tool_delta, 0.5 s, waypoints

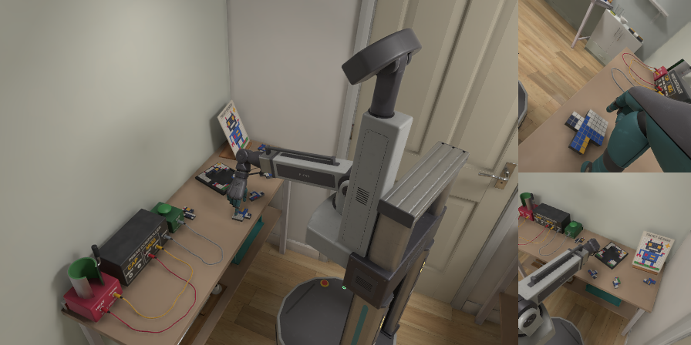R -77 1179 1249, 1 100 0, -35 0 -94, 55, tips 15 -3 122, 15 98 120, 6 36 87, -8 31 78, -18 32 70. Base. Camera 1227, 0 62 79, 100 -1 0

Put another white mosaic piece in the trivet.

R510508509500500499501t500500500i500500500m500500500r500500499l500501500 B500500500
